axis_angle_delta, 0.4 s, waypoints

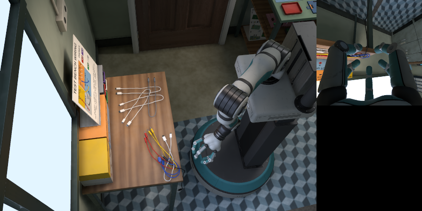R 361 235 833, 60 36 -72, 20 80 57, 56, tips 0 -41 146, 33 -10 146, 20 27 146, -20 27 146, -32 -11 146. Base. Camera 628 781 2360, -5 -49 -87, -99 11 0

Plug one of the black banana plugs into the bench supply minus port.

position: 0.8 0.8 -14.6; rotation: -0.45 -0.46 0.76 28.7; gripper: 5.9; thumb: 0.0 0.3 0.0; index: 0.3 -0.2 0.1; middle: 0.2 0.3 0.0; ring: -0.2 0.3 0.1; little: -0.4 -0.1 0.1
